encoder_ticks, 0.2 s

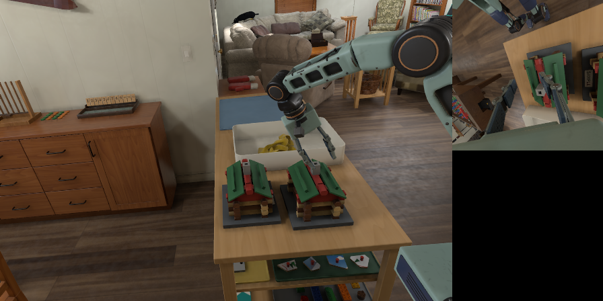R joints -50 31 -8 85 -16 82 47, 420 255 259, 1 -45 -89, -1 89 -45, 60. Torso joints 390. Base. Camera -383 530 764, 87 3 -49, -2 -100 -9
1475,2404,1954,3020,1869,2981,2578,60,390,0,0,2048

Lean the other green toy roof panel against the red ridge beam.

done
